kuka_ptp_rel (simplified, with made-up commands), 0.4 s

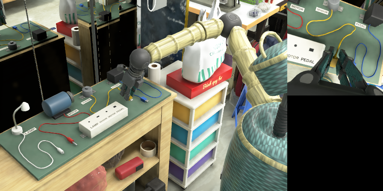R joints 126 52 64 117 90 80 81, 713 -247 96, 34 -12 -93, -33 -94 1, 17. Torso joints 450. Base. Camera 95 990 1059, 32 -75 -58, -92 -40 1

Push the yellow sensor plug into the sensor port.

PTP_REL {A1 1.35, A2 -4.38, A3 -1.09, A4 5.48, A5 -15.33, A6 -0.34, A7 12.34}
GRIP(0.0)
